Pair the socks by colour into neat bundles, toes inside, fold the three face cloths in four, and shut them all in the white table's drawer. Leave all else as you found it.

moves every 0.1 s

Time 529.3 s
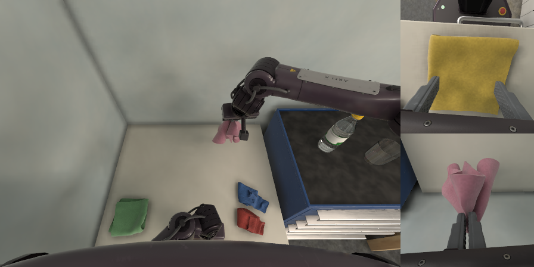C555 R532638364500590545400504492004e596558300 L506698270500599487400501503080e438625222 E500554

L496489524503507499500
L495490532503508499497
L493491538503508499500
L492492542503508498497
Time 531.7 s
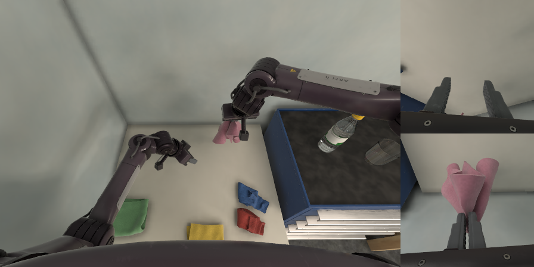C555 R532638364500590544400504492004e596558300 L491687349544587521441511580047e437622260 E500554

L497497509509512491500
L497496508508511491496
L497497506508511491500
L497497505508511491497
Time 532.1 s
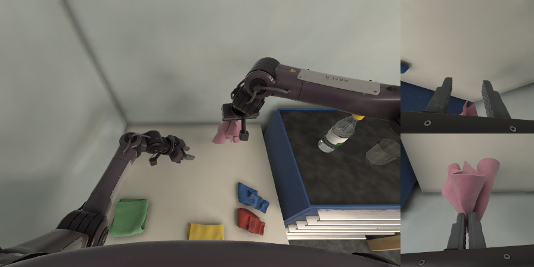C555 R532638364501590544400504492004e596558300 L490685354559577523457506590043e434620264 E500554

L497497502508511491500
L497497501508511491500
L498498500505507495500
L499498499
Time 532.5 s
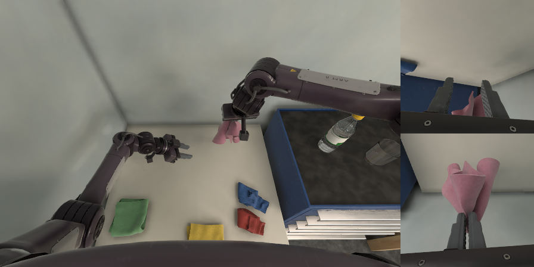C555 R532638364501590544400504492004e596558299 L489685355571567521471501596040e432617268 E500554

hold
hold
hold
hold
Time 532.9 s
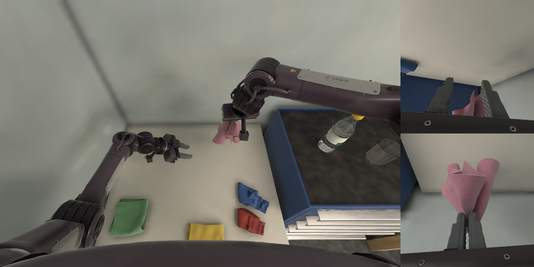C555 R532638364501590545400504492004e596558300 L489685355571567521472500596040e431617268 E500554

hold
hold
hold
hold
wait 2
